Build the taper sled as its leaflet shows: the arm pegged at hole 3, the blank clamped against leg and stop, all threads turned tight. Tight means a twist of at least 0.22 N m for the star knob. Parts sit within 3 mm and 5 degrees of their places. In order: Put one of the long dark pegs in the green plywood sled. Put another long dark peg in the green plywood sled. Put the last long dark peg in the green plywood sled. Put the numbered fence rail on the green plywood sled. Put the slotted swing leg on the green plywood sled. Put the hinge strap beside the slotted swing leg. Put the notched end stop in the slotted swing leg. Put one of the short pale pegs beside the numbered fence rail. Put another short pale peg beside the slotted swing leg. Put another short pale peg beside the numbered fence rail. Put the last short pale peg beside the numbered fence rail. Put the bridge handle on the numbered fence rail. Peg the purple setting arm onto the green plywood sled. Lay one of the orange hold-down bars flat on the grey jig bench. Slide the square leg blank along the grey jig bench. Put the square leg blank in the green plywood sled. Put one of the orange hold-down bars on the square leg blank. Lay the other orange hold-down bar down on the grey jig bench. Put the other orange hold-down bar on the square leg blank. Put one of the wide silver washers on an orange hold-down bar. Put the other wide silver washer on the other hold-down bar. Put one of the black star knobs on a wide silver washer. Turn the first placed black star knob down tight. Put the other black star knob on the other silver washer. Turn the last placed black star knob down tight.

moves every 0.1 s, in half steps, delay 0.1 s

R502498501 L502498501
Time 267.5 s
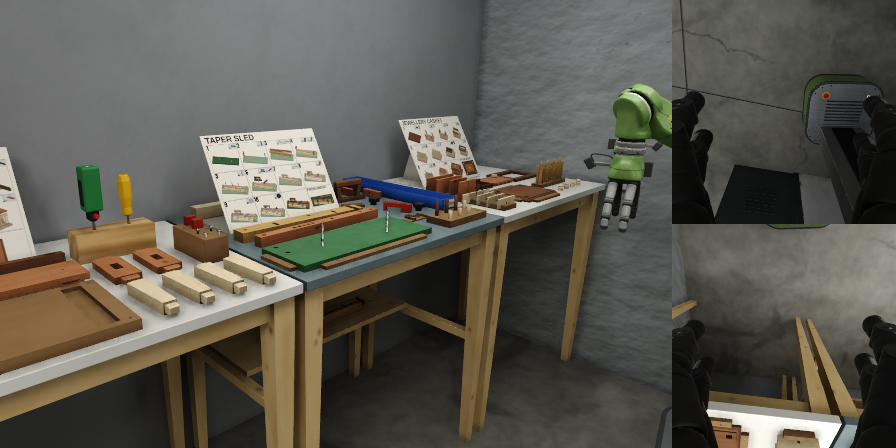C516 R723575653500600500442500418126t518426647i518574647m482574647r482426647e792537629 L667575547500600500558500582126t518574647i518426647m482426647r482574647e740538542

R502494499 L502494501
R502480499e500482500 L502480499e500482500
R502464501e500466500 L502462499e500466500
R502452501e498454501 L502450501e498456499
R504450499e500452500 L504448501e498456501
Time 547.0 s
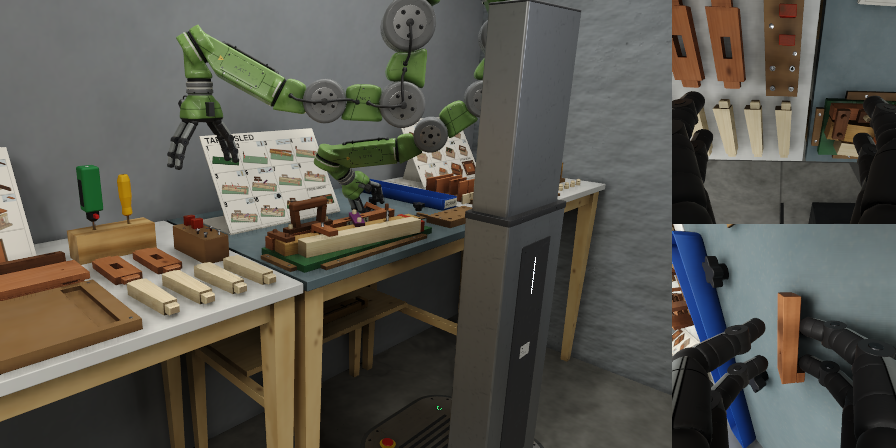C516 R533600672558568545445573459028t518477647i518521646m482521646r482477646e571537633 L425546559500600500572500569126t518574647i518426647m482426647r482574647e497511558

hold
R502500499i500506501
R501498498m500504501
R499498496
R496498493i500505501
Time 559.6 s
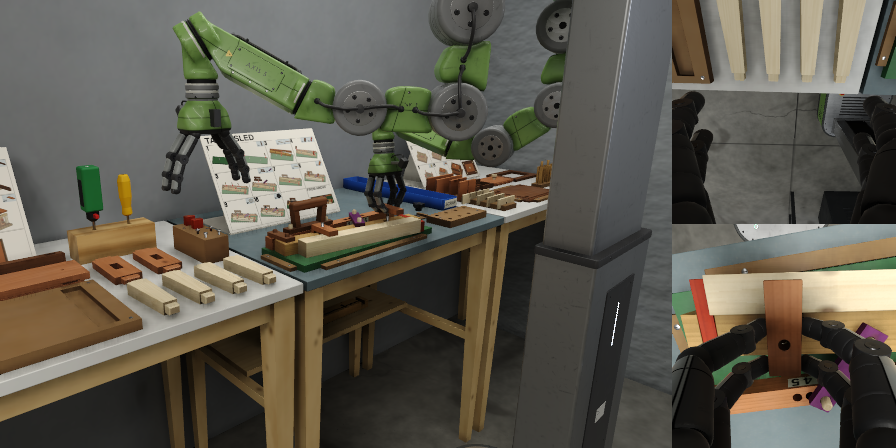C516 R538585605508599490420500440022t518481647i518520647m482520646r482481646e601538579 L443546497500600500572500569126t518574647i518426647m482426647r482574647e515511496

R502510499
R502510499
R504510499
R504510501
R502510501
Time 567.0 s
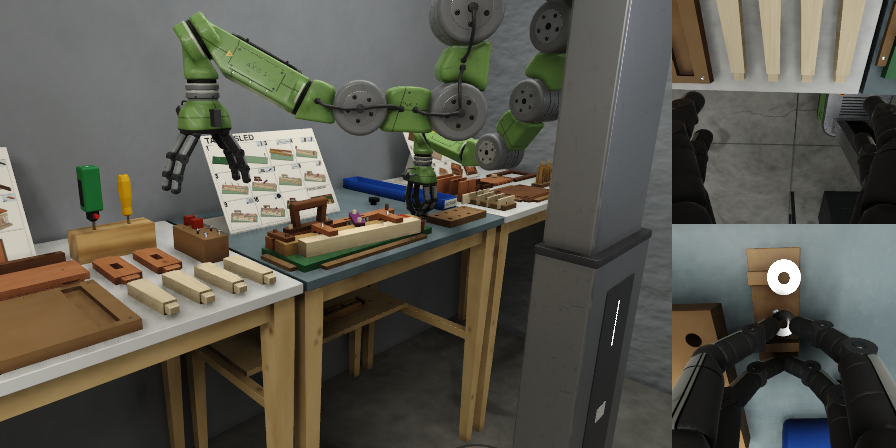C516 R570602663500600500431500572007t519489648i518512648m482505645r482494645e610544598 L443546497500600500572500569126t518574647i518426647m482426647r482574647e515511496

R500464494
R486460467
R470464437
R461464418500500500500
R456466406
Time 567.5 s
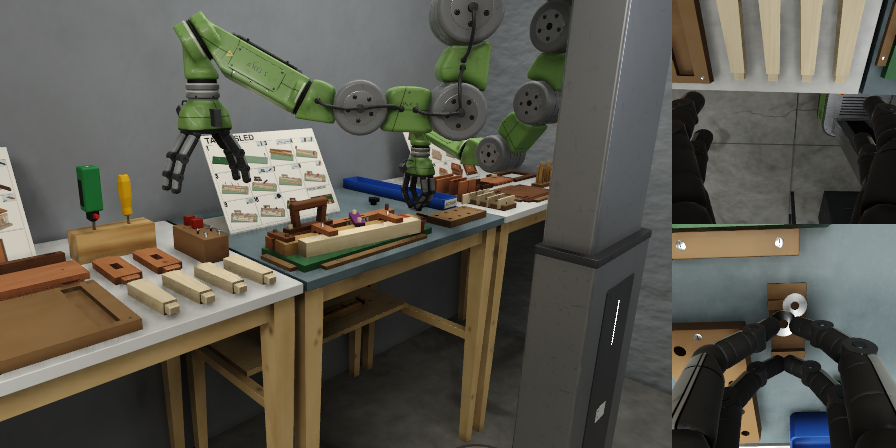C516 R566593654500600500431500572007t519490648i518513648m482505645r482494645e610545594 L443546497500600500572500569126t518574647i518426647m482426647r482574647e515511496

R453468403
R453466403
R453466403
R452468405
R454468406
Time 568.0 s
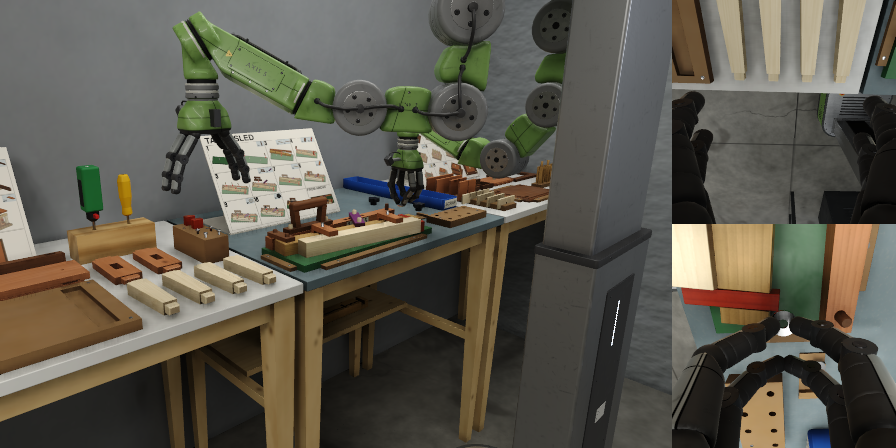C516 R552584628500600501431499572007t519490648i518513648m482505645r482494645e610546582 L443546497500600500572500569126t518574647i518426647m482426647r482574647e515511496

R458472413
R470490435
R484508462
R494508484
hold
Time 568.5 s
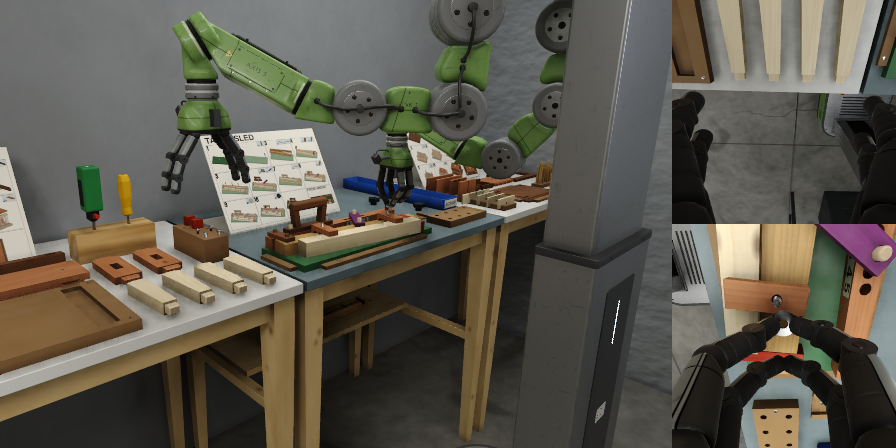C516 R544581611500600501431500572007t519490648i518513648m482505645r482494645e607545577 L443546497500600500572500569126t518574647i518426647m482426647r482574647e515511496

hold
hold
R502500499
R500500494
R498500491
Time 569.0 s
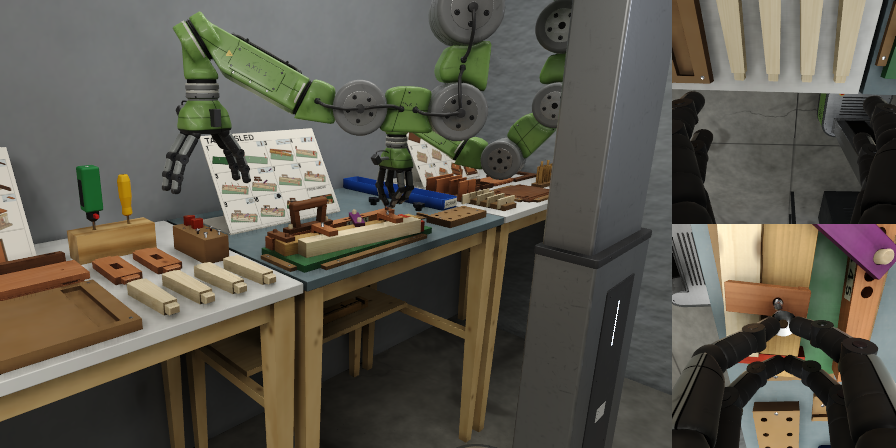C516 R544581610500600500431500572007t519490648i518513648m482505645r482494645e607546577 L443546497500600500572500569126t518574647i518426647m482426647r482574647e515511496

R498500491
R498502491
R498502491
R498500491
R502502494e501494498
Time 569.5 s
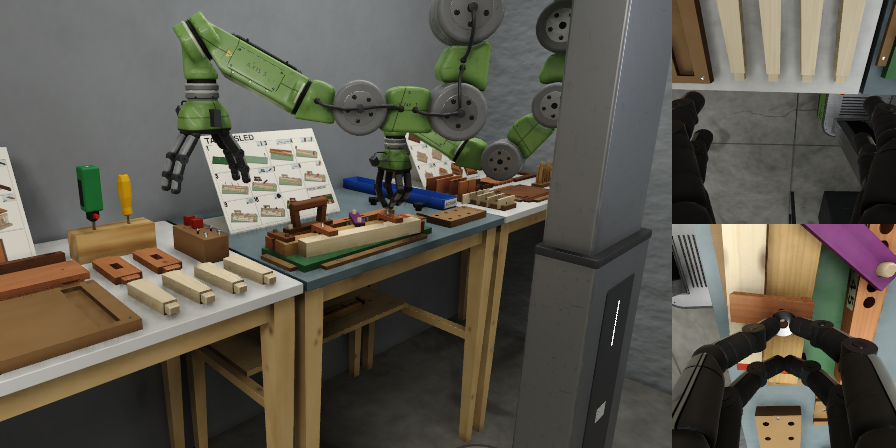C516 R542582608500600500431500572007t519490648i518513648m482505645r482494645e607546576 L443546497500600500572500569126t518574647i518426647m482426647r482574647e515511496

R502506499
R504508501
R504510501
R502510501
R502510501
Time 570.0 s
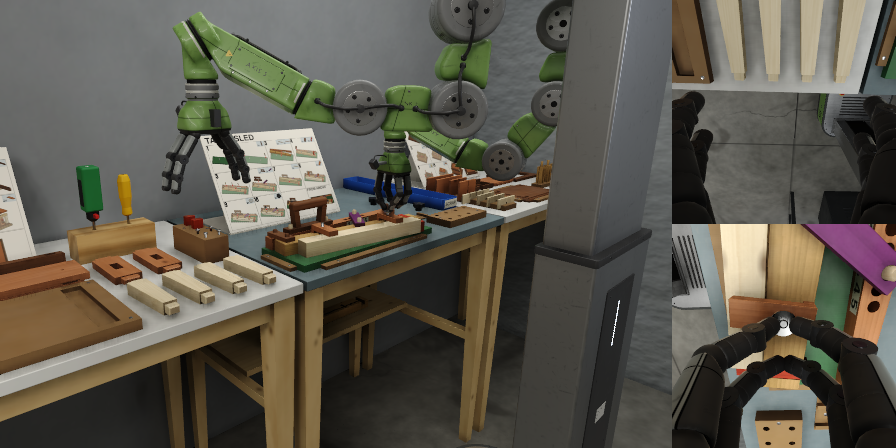C516 R542584607500600500431500572007t519490648i518513648m482505645r482494645e608546575 L443546497500600500572500569126t518574647i518426647m482426647r482574647e515511496

R502508499
hold
hold
hold
hold
R504500501t500512494i500482491m500489494r500511494
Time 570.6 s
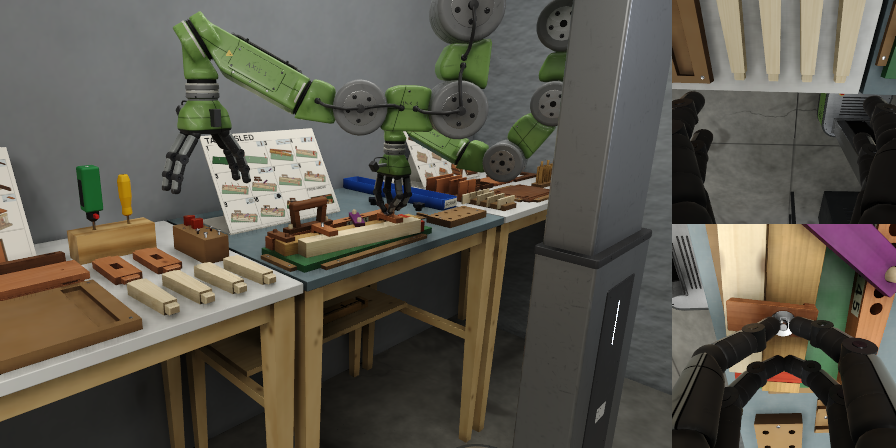C516 R542585607500600500431500572007t519490648i518512648m482505645r482494645e608547575 L443546497500600500572500569126t518574647i518426647m482426647r482574647e515511496

Rt500501497i500495496m500502499r500498499
Rt499490499i500507498m500515501r500486501
Rt499488499i500511499m500517501r500483501
R502494499t500488500i500512500
R502480499t500495500i500507501r500493501
R503464503500498500500i500502500
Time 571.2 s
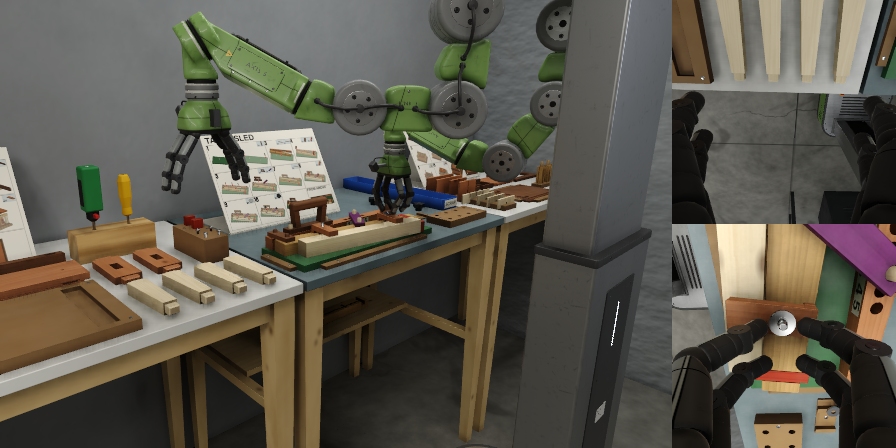C516 R542585608500600500431500572023t518480646i518519646m482518646r482481646e608547575 L443546497500600500572500569126t518574647i518426647m482426647r482574647e515511496

R508456517500484500500
R513460535500468500500
R522486556500450500500
R525512572500436500500
R525524580500428500500
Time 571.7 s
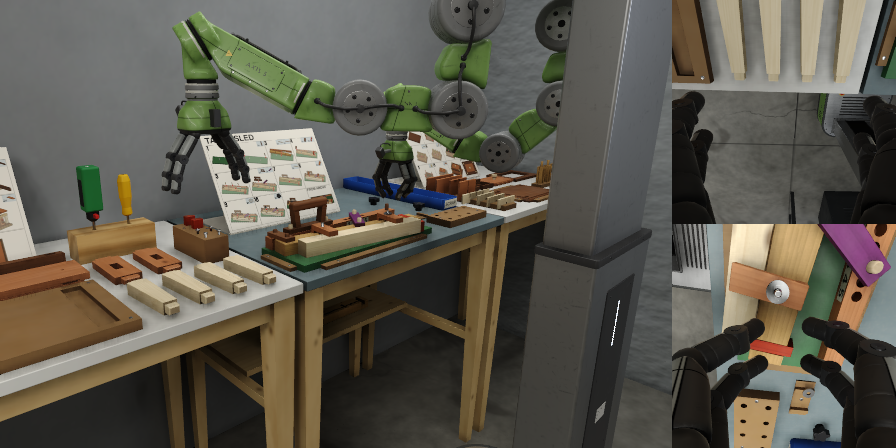C516 R544577615500600500416500555030t518477646i518523646m482523646r482477647e607541578 L443546497500600500572500569126t518574647i518426647m482426647r482574647e515511496

R525528580500426500500
R526528578502428501500
R528528579502428501500
R526526578502428501500
R526526578502428501500
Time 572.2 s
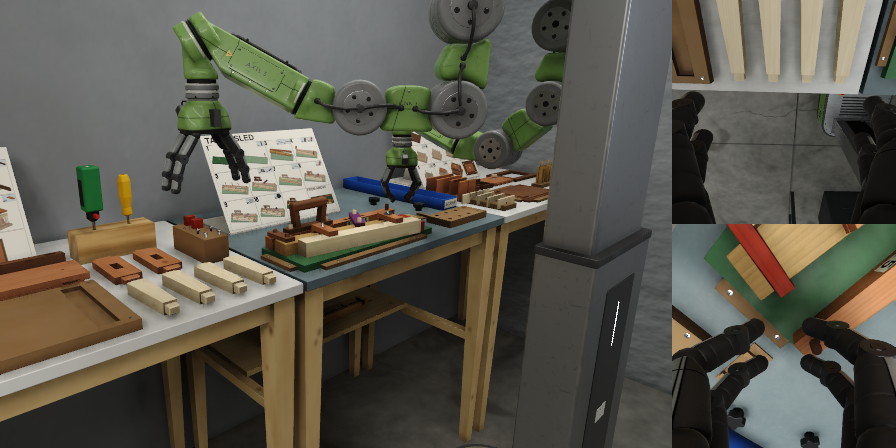C516 R551584637500600499401500489030t518477646i518523646m482523646r482477647e606541587 L443546497500600500572500569126t518574647i518426647m482426647r482574647e515511496

R526526576501430502500
R523528571501436502500
R517528551502454501500
R511528528502474501500
R506518510502488501500
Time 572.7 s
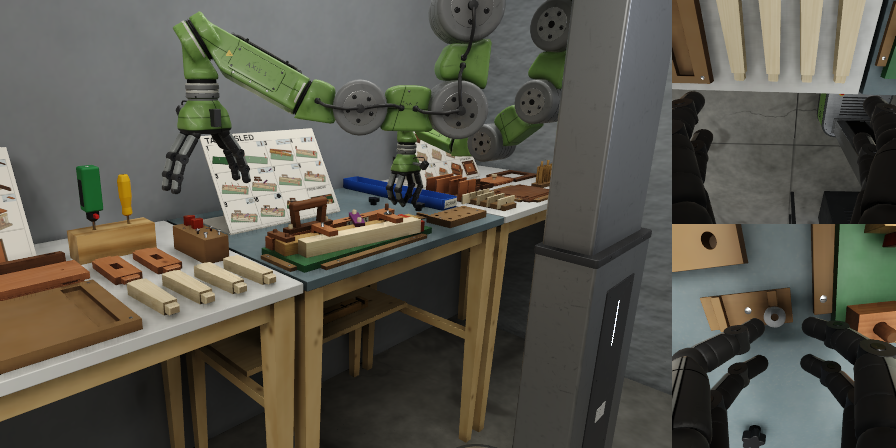C516 R556592656500600499424499435030t518477646i518523646m482523646r482477647e605538596 L443546497500600500572500569126t518574647i518426647m482426647r482574647e515511496

hold
hold
hold
hold
hold
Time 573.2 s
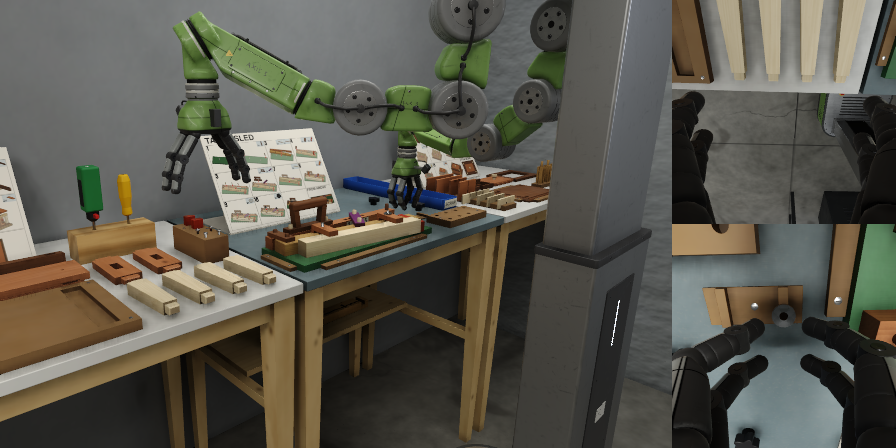C516 R557595657500600500428500431030t518477646i518523646m482523646r482477647e605538597 L443546497500600500572500569126t518574647i518426647m482426647r482574647e515511496

R502510499
R504522499
R504524499
R502520501
R502512499
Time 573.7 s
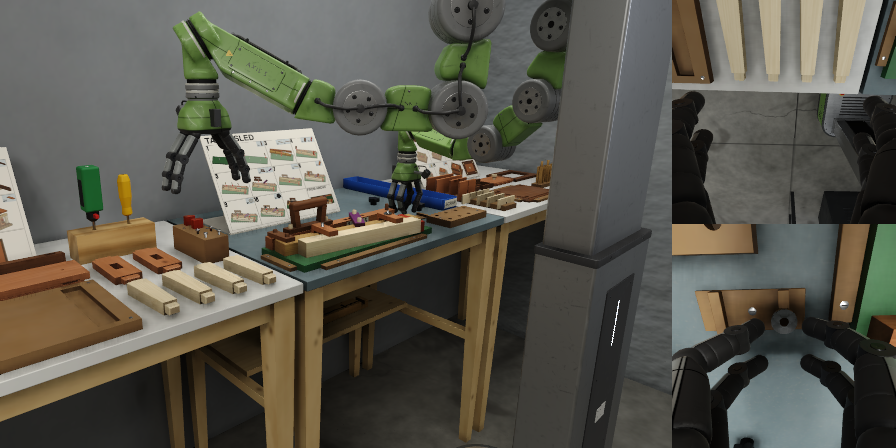C516 R557599657500600500428500431030t518477646i518523646m482523646r482477647e605539597 L443546497500600500572500569126t518574647i518426647m482426647r482574647e515511496

hold
hold
hold
Rt500505500i500496500m500496500r500505500
hold
Rt500505500i500496500m500496500r500506500
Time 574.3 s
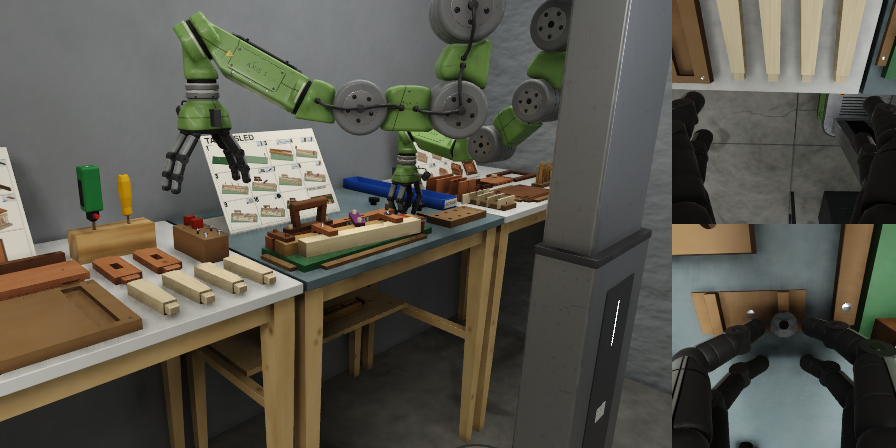C516 R557600657500600500428500431028t518478646i518522646m482522646r482478647e605539597 L443546497500600500572500569126t518574647i518426647m482426647r482574647e515511496

Rt500505500i500496500m500496500r500506500
Rt500505500i500496500m500496500r500506500
Rt500505500i500496500m500496500r500506500
Rt500505500i500496500m500496500r500506499
Rt500505500i500496500m500496500r500506499
